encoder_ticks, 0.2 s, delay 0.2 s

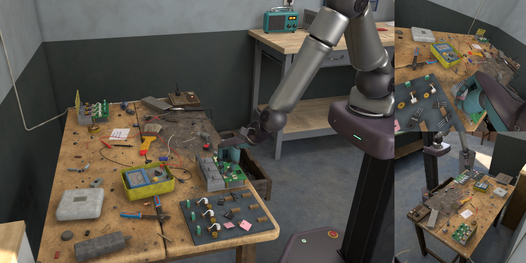R joints -22 43 -15 114 88 -21 -18, 546 0 101, 19 11 -98, 55 -84 1, 0, tips 15 36 125, 16 58 126, 6 44 66, -10 42 59, -22 41 54. Torso joints 692. Base. Camera 860 867 714, -22 -86 -46, -97 25 -1
1799,2535,1882,3346,3048,1809,1841,0,15,36,125,16,58,126,6,44,66,-10,42,59,-22,41,54,692,0,0,2048

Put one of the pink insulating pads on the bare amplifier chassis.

1902,2611,1961,3209,3416,1609,1724,0,16,42,123,17,53,124,6,44,67,-10,42,59,-21,41,54,692,0,0,2048
